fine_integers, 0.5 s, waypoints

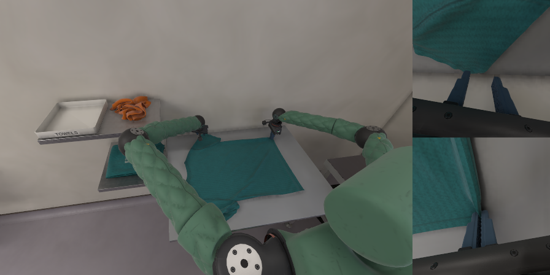R 962 -270 19, 0 0 -100, 100 4 0, 3. L 996 257 70, 48 -13 -87, 25 97 0, 38. Base. Camera -29 343 966, 73 -9 -67, -11 -99 2
96194,-26976,1945,21770,22634,-73,332,99638,25734,6965,3353,26008,-905,3762,0,0,0

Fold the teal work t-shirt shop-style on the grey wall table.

96207,-26945,1938,21896,22638,64,154,101861,25201,4643,4157,25660,-1105,4062,2,0,2
